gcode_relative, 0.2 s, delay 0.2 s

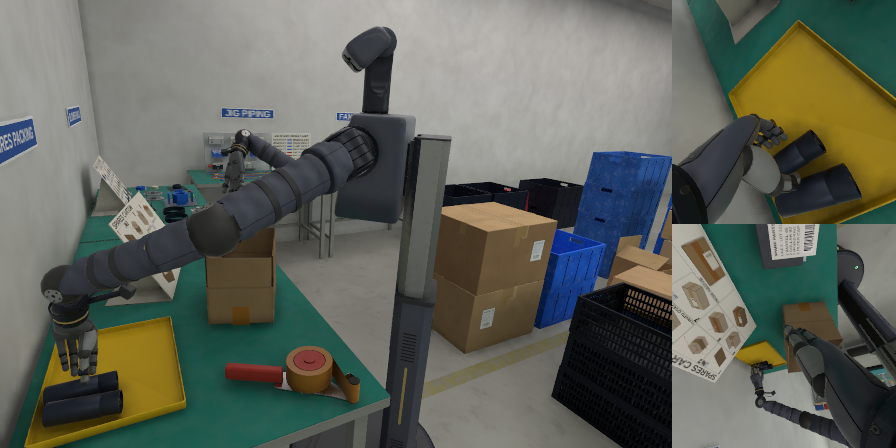R 621 -112 359, 20 97 -10, -41 -1 -91, 30, tips 56 104 74, 27 144 97, 4 153 102, -18 145 98, -40 121 88. L 520 547 60, -22 31 -93, -64 67 38, 55, tips 15 -15 124, 21 -86 126, 4 -85 125, -13 -86 122, -28 -88 109. Base. Camera -144 1045 625, 25 -92 -30, -96 -28 5

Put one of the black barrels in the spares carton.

T1 G91 G1 X0.0 Y0.0 Z0.0 A0.0 B0.0 C0.0 S29.0
T2 G91 G1 X0.2 Y-0.1 Z-11.3 A0.0 B0.0 C0.0 S61.5
